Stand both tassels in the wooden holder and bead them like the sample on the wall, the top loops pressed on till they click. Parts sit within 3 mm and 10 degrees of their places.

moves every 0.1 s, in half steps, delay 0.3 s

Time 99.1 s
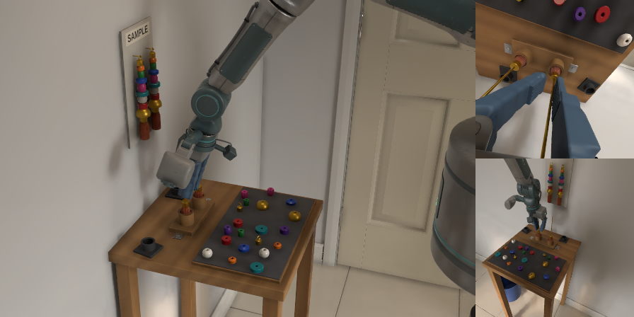C527 R473679560476597509468501405017e548543539

R511472491
R519460487500500500516
R542462494
R570476506
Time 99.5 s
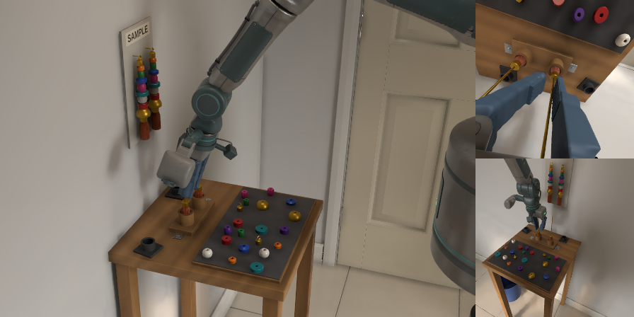C527 R473678560476597509468500405017e548542539

R589496521496496498500
R593510531494488492500
R590522539493482488500
R586530540491480486500
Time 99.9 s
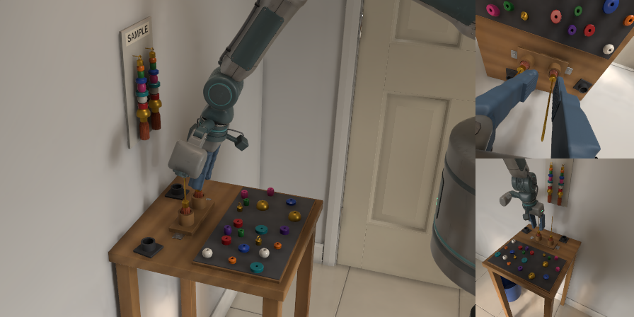C527 R483671559476597508469500405033e554530540

R584536542491480486500
R582542542491480486500
R572544538493480486500
R558542531493480486500
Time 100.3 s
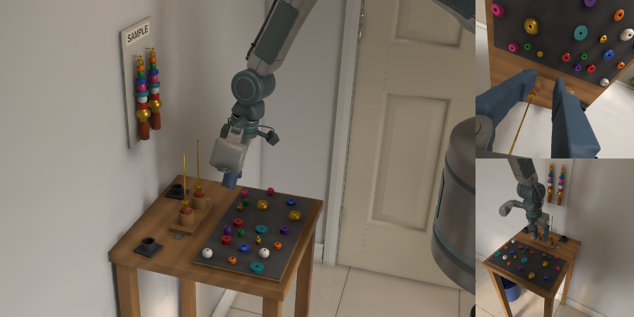C527 R502677567483599500481497402033e557530551

R543538520493480486500
R527532513493482486500
R516522507495486490500
R508514502
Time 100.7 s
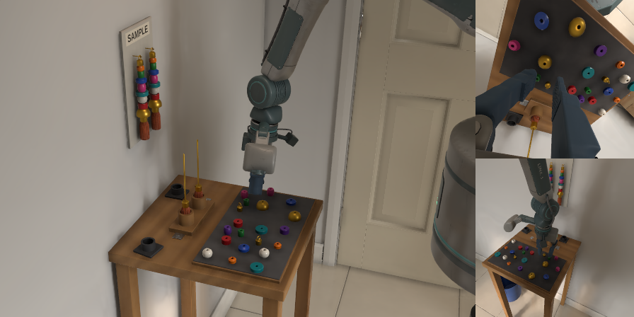C527 R515685574492599493493492401033e558535558

R504506500
R502504498
R502500498500500500500
hold
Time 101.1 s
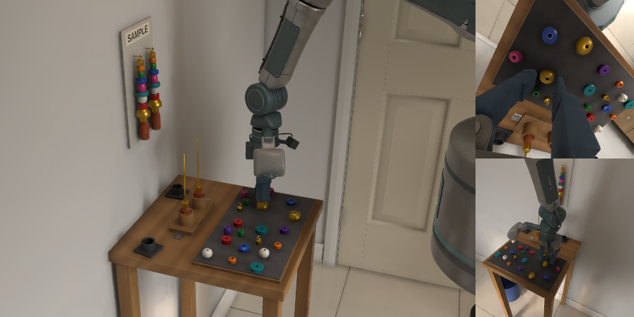C527 R519691576500599488503488401033e557542562

hold
R502500500
R500508498
R500516494
R502522494
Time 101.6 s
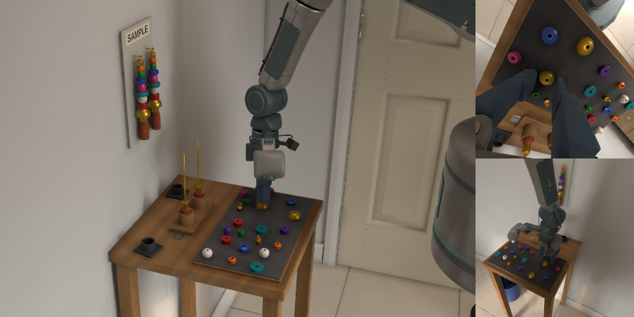C527 R519692575500599488502488401033e557542562

R502522496
R502520498
R500512500
R502506500
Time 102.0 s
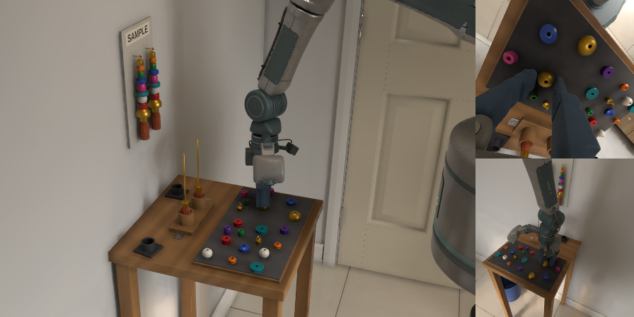C527 R519695575500599488502488401033e556545562

R502504498
hold
hold
R502504498498500500490
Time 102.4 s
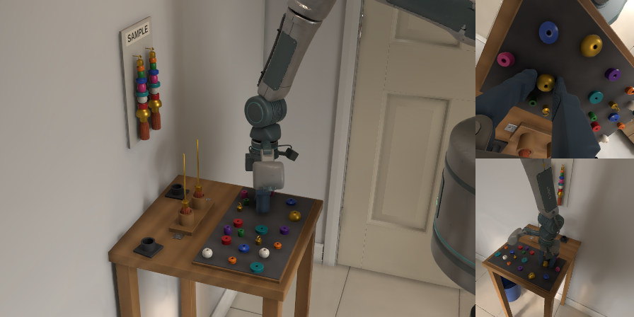C527 R519698575500599488502488401033e555548562

R502504498498500500490
R502504498498500500490
R502504498498500500495
hold
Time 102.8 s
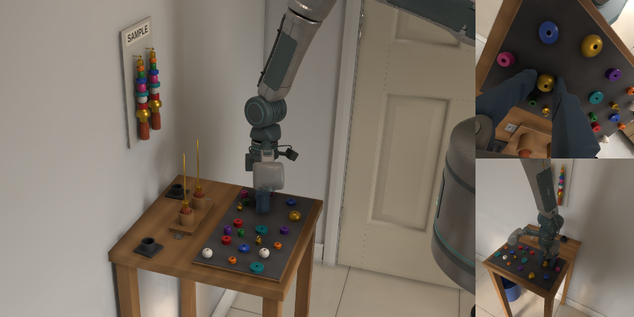C527 R519698575500599488502488401033e555548562

R502502498500500500495
hold
hold
hold
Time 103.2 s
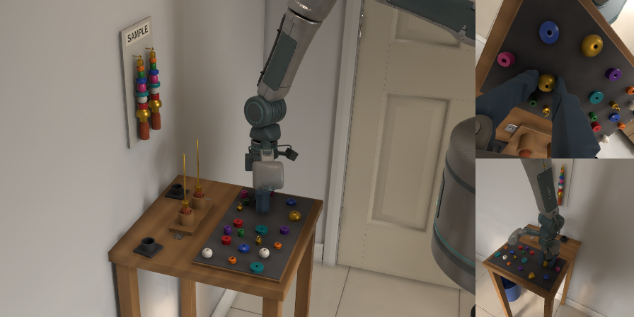C527 R518698575501599488502488401029e555548563

hold
R502494496
R502484496
R502464498
R502446500
R492424500500494500500
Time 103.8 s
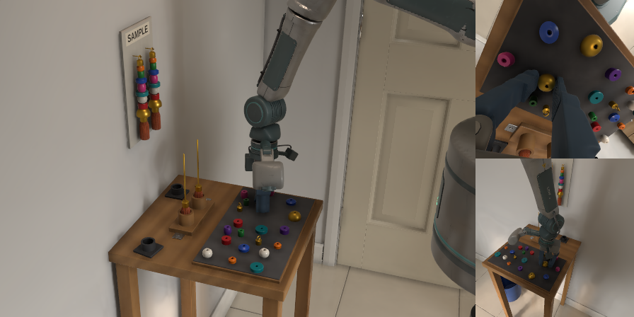C527 R518698575501599488502488401029e555547562

R480412499500488500500
R464406500500486500500
R456410500500488500500
R450412499500486500500
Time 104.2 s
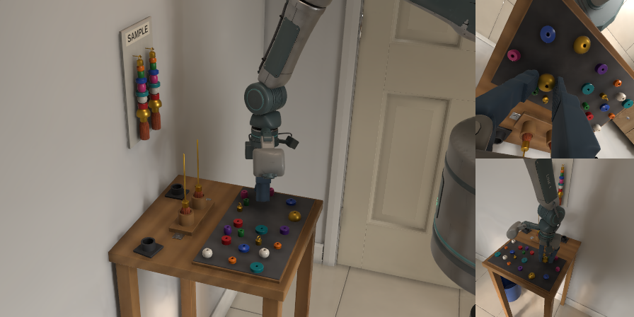C527 R518688575501599488504488401029e557539561

R448414499500486500500
R444418501500486500500
R440420501500488500500
R438422501500488500500
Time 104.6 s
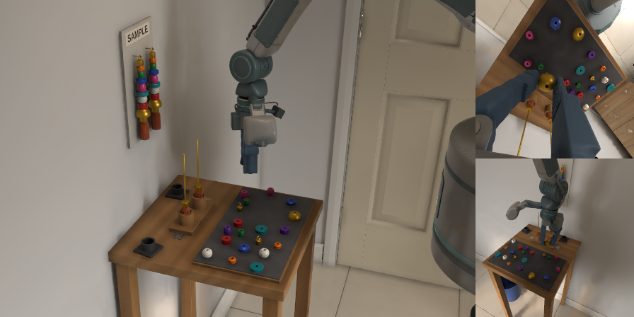C527 R507666575502599488515488402029e561528555

R438426501500486500500
R442438499500486500500
R448452499500486500500
R460468500500486502500
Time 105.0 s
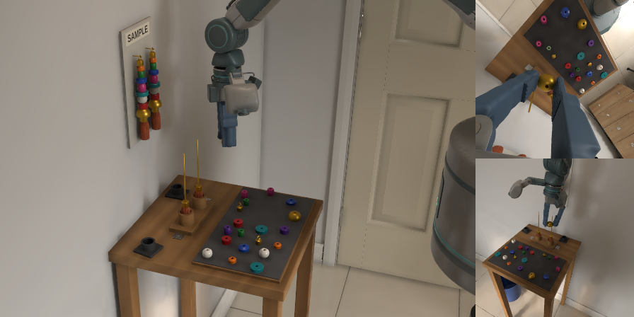C527 R494650576503599488524488404029e560526552

R470480500500488502500
R482488499
R488494499500498500500
R494496500
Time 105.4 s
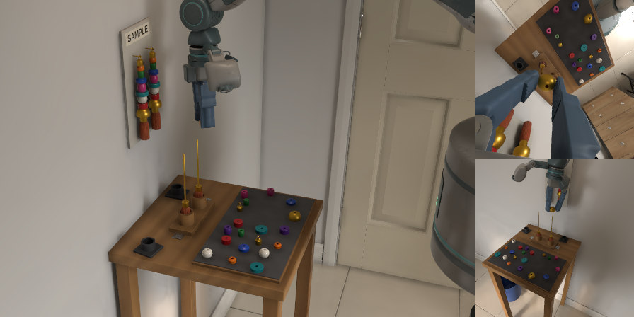C527 R484642576504599489533488407029e558529551

hold
hold
hold
hold
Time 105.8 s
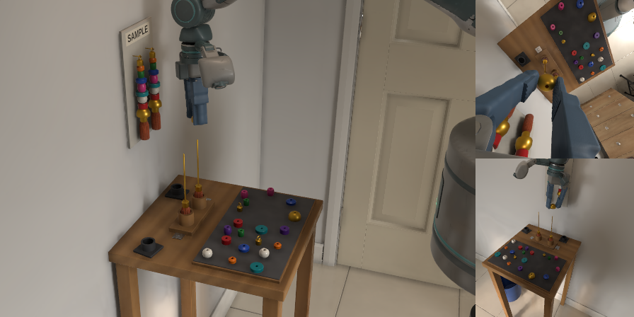C527 R480640576505599489536488408029e556532550

R502498500
hold
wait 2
R502510500
R500524502
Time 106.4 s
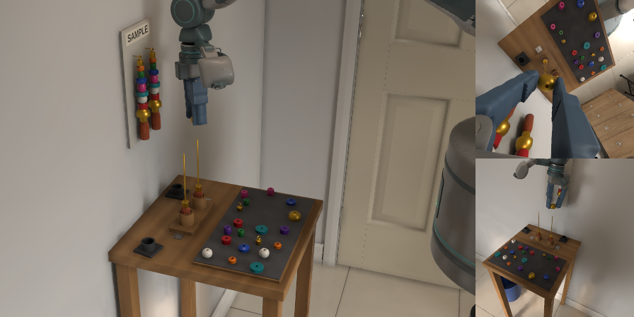C527 R480640576505599489536488408029e556532550

R500536502
R502538500
R504532498
R504524498
R504518500
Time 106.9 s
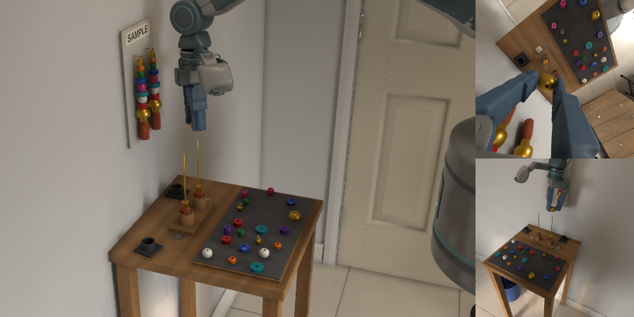C527 R479645576505599489536488408029e554536551

R504518500
R504510500
R502502500
hold
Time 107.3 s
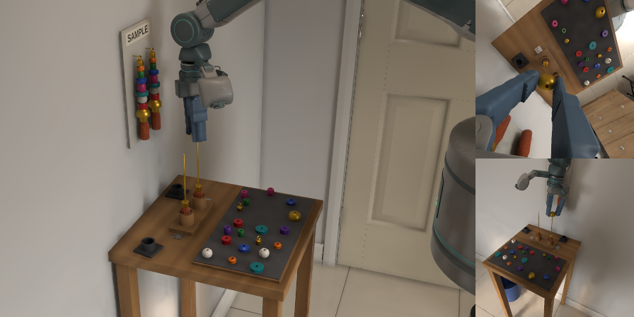C527 R480652576505599489536488408029e553539552

hold
R502518500
R502540500
R504558500
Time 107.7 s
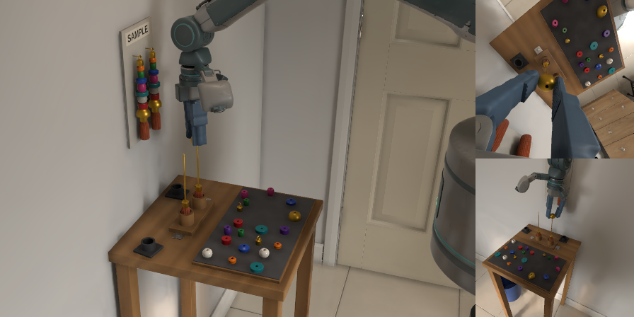C527 R480653576505599489536488408029e553540552

R502564500
R504568500
R502566500
R502554500
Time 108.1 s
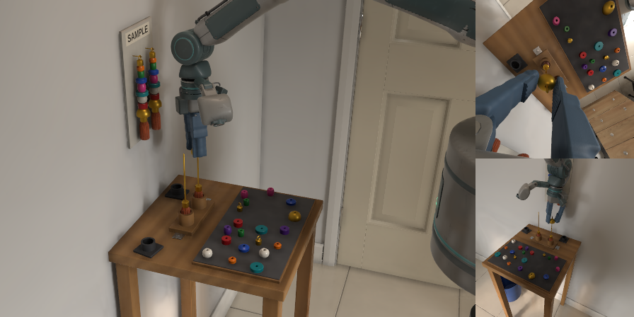C527 R480663576505599489536487408029e551545552

R502542500
R504526498
R504512498
R504502500
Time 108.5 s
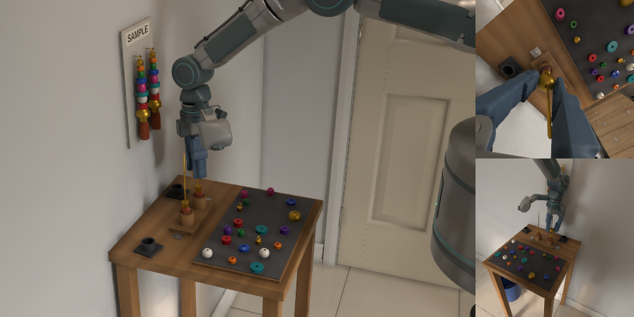C527 R480678576505599489536488408029e548557554

R502498500
hold
hold
R504498500500500500510
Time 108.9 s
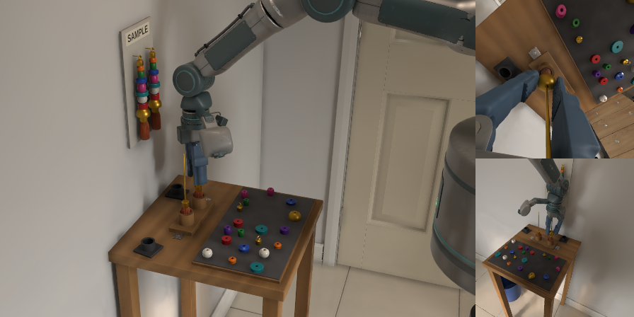C527 R480680576505599489536488408029e548558554

R504498500500500500505
hold
R502496500
hold
R508496500
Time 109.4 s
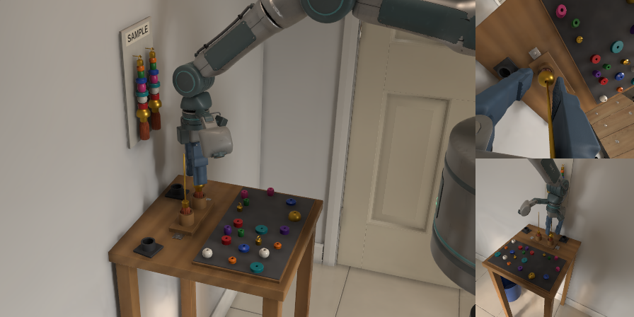C527 R480680576505599489536488408034e548558554

R518494501
R532492508
R547490514
R569490518
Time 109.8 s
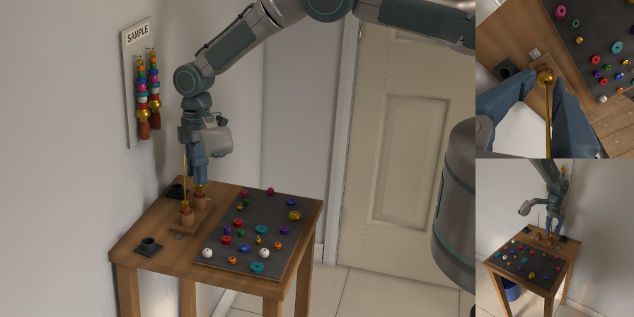C527 R481680576505599489536488408034e548558554

R587492517
R596492505500496500500
R598494493500490500500
R597496481500488500500
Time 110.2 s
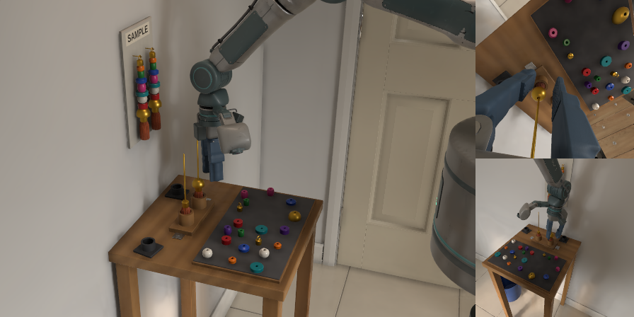C527 R492678579504599489536488408034e551549556

R595498475500488498500
R594502471500488498500
R594508467500488498500
R590516461500488498500
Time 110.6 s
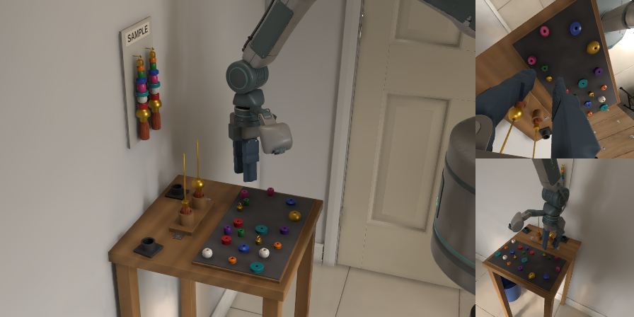C527 R515678576504599489543488411034e559534558

R584524460500488498500
R566534465498488498500
R547540472498488498500
R527538483500490498500
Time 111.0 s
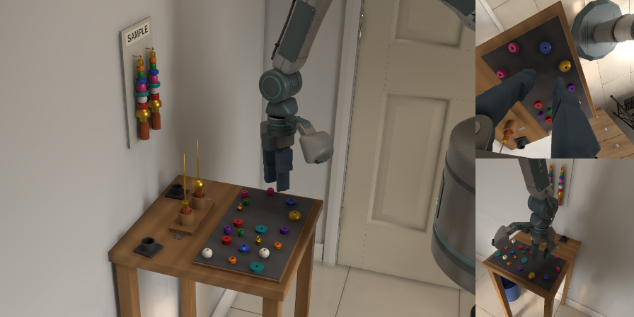C527 R534681568506599490551489415034e561528557

R511532491500490500500
R500520498
R500512500500498500500
R500504500
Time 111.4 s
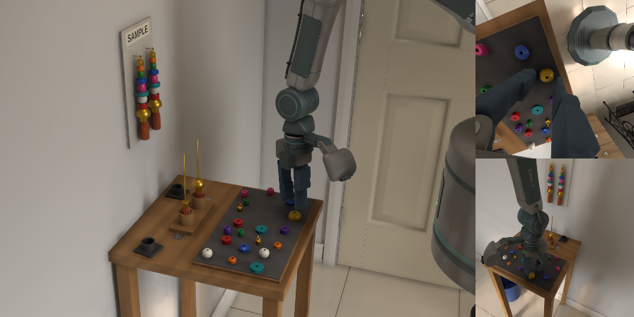C527 R540689564507599490557488419034e559532558

R502502498
hold
hold
R502498500
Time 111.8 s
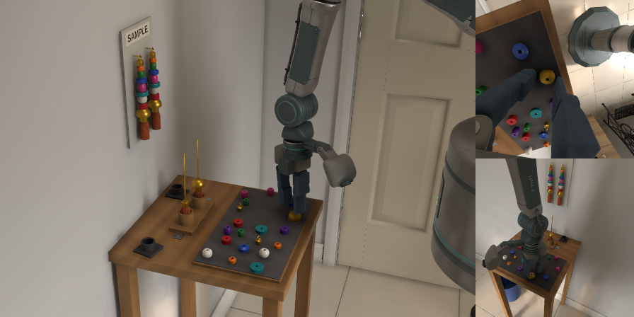C527 R540691564507599490559488420034e558535558

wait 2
R504506498
R506516498
R504522498
R502522498
R502520498
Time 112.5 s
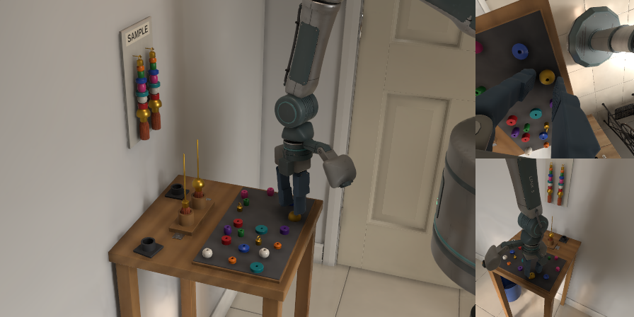C527 R540693564507599490559488420034e557537559

R502514498
R502506500
hold
hold
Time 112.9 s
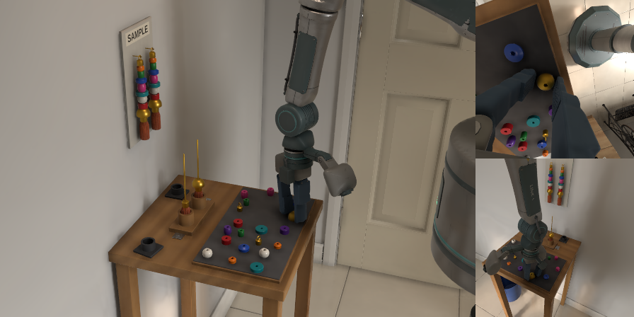C527 R540698564507599490559488420034e556541559

R502504498498500500491
hold
hold
hold
